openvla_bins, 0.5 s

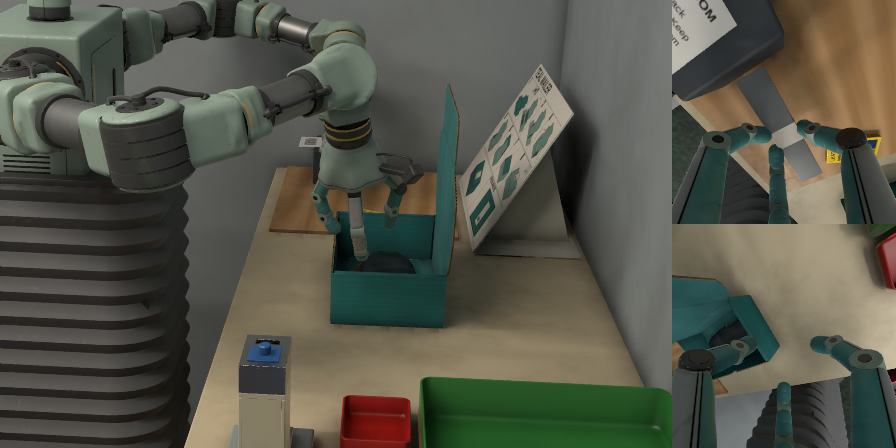R 35 10 1506, 12 81 58, -87 36 -33, 69, tips 0 -43 147, 37 21 147, -37 21 147. L 10 -116 2190, -3 94 33, 100 4 -3, 27, tips 0 24 147, 15 -15 142, -9 -16 141. Base. Camera 707, 3 -94 -34

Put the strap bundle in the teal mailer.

128 128 128 128 128 128 125 128 128 128 128 128 128 128 128 128 130 122 111 128 128 128 21 128 128 128 129 128 128 128 129 129 128 128 128
